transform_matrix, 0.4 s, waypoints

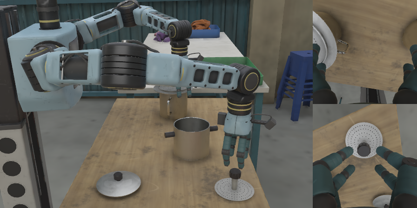R 553 -336 104, 0 0 -100, -51 -86 0, 36, tips 19 -26 131, 19 26 131, -19 26 131, -19 -26 131. L 479 92 164, 0 1 -100, 4 -100 -1, 112, tips 19 78 123, 19 -78 124, -19 -78 123, -19 78 124. Base. Camera 263 -1077 557, 10 93 -36, 99 -12 -3
right matrix: 0.860 -0.511 -0.002 0.553 -0.511 -0.860 -0.003 -0.336 0.000 0.004 -1.000 0.104; gripper: 0.036; thumb: 0.019 -0.026 0.131; index: 0.019 0.026 0.131; middle: -0.019 0.026 0.131; ring: -0.019 -0.026 0.131
left matrix: 0.999 0.042 -0.003 0.479 0.042 -0.999 0.010 0.092 -0.002 -0.010 -1.000 0.164; gripper: 0.112; thumb: 0.019 0.078 0.123; index: 0.019 -0.078 0.124; middle: -0.019 -0.078 0.123; ring: -0.019 0.078 0.124
base: 0.000 0.000 0.000

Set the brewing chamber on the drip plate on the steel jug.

right matrix: 0.860 -0.511 -0.002 0.553 -0.511 -0.860 -0.002 -0.336 -0.001 0.003 -1.000 0.104; thumb: 0.019 -0.026 0.130; index: 0.019 0.026 0.132; middle: -0.019 0.026 0.132; ring: -0.019 -0.026 0.132
left matrix: 0.996 0.093 0.007 0.482 0.093 -0.996 0.003 -0.080 0.007 -0.002 -1.000 0.144; thumb: 0.019 0.079 0.123; middle: -0.019 -0.079 0.123; ring: -0.019 0.078 0.123
